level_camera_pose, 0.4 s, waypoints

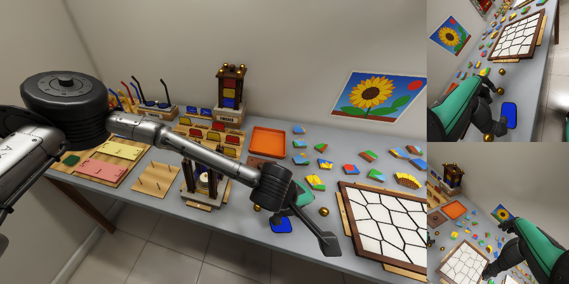R 410 46 189, 0 100 1, 16 -1 99, 96, tips 15 -12 123, 21 106 124, 4 106 125, -13 107 122, -28 104 102. L 184 439 195, -1 100 0, -86 -1 -51, 40, tips 15 -9 115, 15 -85 116, 6 -43 74, -10 -40 66, -22 -39 59. Base. Head 9 33. Camera 464, -2 68 73, 100 3 0
R602511297500600501516499599096t500500500i500500500m500500500r500500500l500500500 L546610299499600500414499449040t500500500i500500500m500500500r500500500l500500500 B500500500 E500500

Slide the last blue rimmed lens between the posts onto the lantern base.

L541609295500600500400500501040m500500499
